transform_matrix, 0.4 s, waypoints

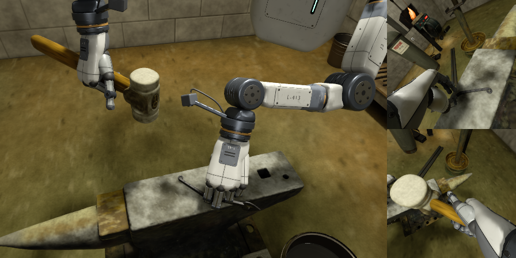R 478 -250 146, -39 36 -85, 89 -9 -45, 0, tips 64 97 78, 21 32 76, 5 29 63, -12 29 57, -27 33 62. L 532 12 23, 0 1 -100, -97 -24 0, 10, tips 16 -36 123, 23 -60 125, 6 -62 124, -10 -41 65, -21 -39 58. Camera 850 93 539, -64 -29 -71, -47 88 6
right matrix: 0.241 0.889 -0.390 0.478 0.928 -0.093 0.361 -0.250 0.284 -0.449 -0.847 0.146; gripper: 0.000; thumb: 0.064 0.097 0.078; index: 0.021 0.032 0.076; middle: 0.005 0.029 0.063; ring: -0.012 0.029 0.057; little: -0.027 0.033 0.062
left matrix: 0.238 -0.971 -0.003 0.532 -0.971 -0.238 0.006 0.012 -0.007 0.001 -1.000 0.023; gripper: 0.010; thumb: 0.016 -0.036 0.123; index: 0.023 -0.060 0.125; middle: 0.006 -0.062 0.124; ring: -0.010 -0.041 0.065; little: -0.021 -0.039 0.058

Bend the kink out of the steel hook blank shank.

right matrix: 0.240 0.891 -0.384 0.479 0.923 -0.087 0.376 -0.250 0.302 -0.445 -0.843 0.152; thumb: 0.064 0.096 0.080; index: 0.022 0.031 0.066; middle: 0.006 0.033 0.057; ring: -0.011 0.033 0.052; little: -0.027 0.034 0.059
left matrix: 0.238 -0.971 -0.001 0.532 -0.971 -0.238 0.006 0.012 -0.007 0.000 -1.000 0.017; gripper: 0.017; thumb: 0.015 -0.031 0.124; index: 0.024 -0.063 0.125; middle: 0.006 -0.062 0.125; ring: -0.010 -0.040 0.066; little: -0.021 -0.039 0.060
